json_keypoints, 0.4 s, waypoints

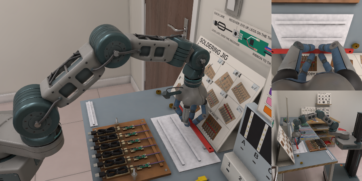R 700 107 869, 4 1 -100, 55 84 3, 23, tips 0 -21 157, 21 0 157, 0 21 157, -21 0 157. Base. Camera 454 -601 1459, 5 84 -53, 100 -7 -2
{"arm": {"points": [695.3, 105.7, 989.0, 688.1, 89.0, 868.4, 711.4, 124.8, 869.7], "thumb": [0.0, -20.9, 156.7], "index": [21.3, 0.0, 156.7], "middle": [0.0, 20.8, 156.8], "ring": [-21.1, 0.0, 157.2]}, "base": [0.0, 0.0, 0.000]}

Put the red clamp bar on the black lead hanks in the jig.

{"arm": {"points": [548.7, 73.7, 993.3, 545.0, 63.3, 873.0, 560.3, 86.8, 873.7], "thumb": [0.0, -12.4, 153.1], "index": [8.0, 0.0, 150.5], "middle": [0.0, 7.7, 150.3], "ring": [-6.5, 0.0, 150.6]}, "base": [0.1, 0.0, 0.000]}
